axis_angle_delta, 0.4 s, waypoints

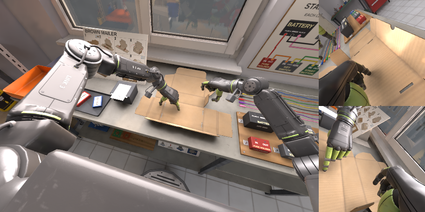R 579 -111 98, 12 17 -98, 58 78 21, 41, tips 15 8 117, 15 85 118, 6 44 75, -10 40 67, -22 39 60. L 506 73 14, 1 -2 -100, 6 100 -2, 68, tips 16 11 122, 15 -100 125, 6 -44 74, -10 -40 66, -22 -39 60. Base. Head 16 54. Camera 93 19 594, 56 16 -81, 28 -96 0

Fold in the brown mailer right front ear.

right position: -7.6 -2.6 0.8; rotation: -0.20 0.19 -0.96 16.4; gripper: 4.1; thumb: 0.0 0.0 0.0; index: 0.0 0.1 0.0; middle: 0.0 0.0 0.0; ring: 0.0 0.1 0.0; little: 0.0 0.0 0.0
left position: -0.4 0.1 -0.9; rotation: 0.67 0.70 -0.24 0.6; gripper: 5.4; thumb: 0.2 -0.3 0.1; index: 0.2 0.9 0.2; middle: 0.0 0.0 0.0; ring: 0.0 0.0 0.1; little: 0.0 0.0 0.0
base: 0.0 0.0 0.0
